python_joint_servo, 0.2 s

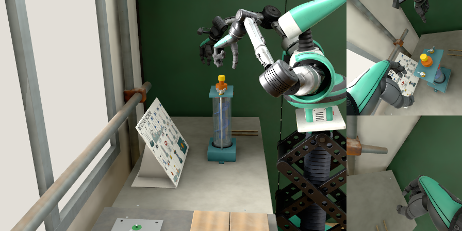R joints 148 38 -122 103 91 -92 100, 519 -201 401, 1 0 -100, 68 -73 0, 16, tips 15 25 125, 15 69 125, 6 44 74, -10 40 66, -21 39 59. L joints 122 69 -68 126 106 -88 31, 367 167 462, 1 0 -100, -85 53 -1, 60, tips 15 -9 124, 24 -84 125, 6 -84 125, -10 -40 66, -22 -39 59. Torso joints 241. Base. Camera 166 1783 795, 25 -91 -32, -97 -25 -5
right.servo_j([2.588, 0.659, -2.134, 1.790, 1.591, -1.603, 1.745])
right.gripper.move(0.016)
right.move_thumb(0.015, 0.025, 0.125)
right.move_index(0.015, 0.069, 0.125)
right.move_middle(0.006, 0.044, 0.074)
right.move_ring(-0.010, 0.040, 0.066)
right.move_little(-0.021, 0.039, 0.059)
left.servo_j([2.124, 1.208, -1.180, 2.197, 1.848, -1.533, 0.547])
left.gripper.move(0.060)
left.move_thumb(0.015, -0.009, 0.124)
left.move_index(0.024, -0.084, 0.125)
left.move_middle(0.006, -0.084, 0.125)
left.move_ring(-0.010, -0.040, 0.066)
left.move_little(-0.022, -0.039, 0.059)
torso.move(0.241)
base.move(0.000, 0.000, 0.000)

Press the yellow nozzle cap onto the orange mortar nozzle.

finish()
